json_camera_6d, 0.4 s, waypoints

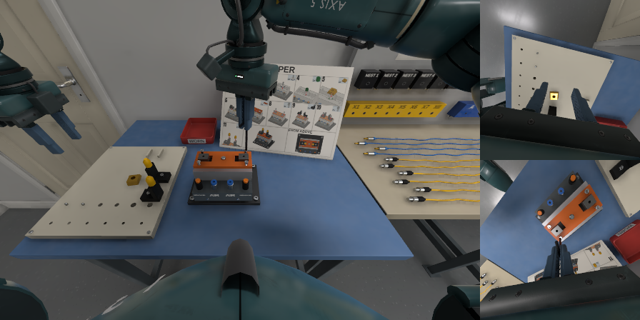R 12 -85 370, 1 72 70, -87 -33 36, 4. L -420 -45 384, 0 73 69, 0 -69 73, 46. Base. Head 0 43. Camera 1245, 0 -73 -68
{"right": {"position": [0.012, -0.085, 0.370], "rotation": [-0.487, 0.615, -0.620, -0.873, -0.332, 0.357], "gripper": 0.004}, "left": {"position": [-0.420, -0.045, 0.384], "rotation": [-1.000, -0.002, 0.002, 0.003, -0.688, 0.725], "gripper": 0.046}, "base": [0.000, 0.000, 0.000], "head": [0.001, 0.751]}

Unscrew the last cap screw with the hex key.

{"right": {"position": [0.019, -0.082, 0.374], "rotation": [0.400, 0.643, -0.653, -0.916, 0.279, -0.287], "gripper": 0.000}, "left": {"position": [-0.420, -0.045, 0.384], "rotation": [-1.000, -0.001, 0.002, 0.002, -0.687, 0.727], "gripper": 0.046}, "base": [0.000, 0.000, 0.000], "head": [0.002, 0.750]}
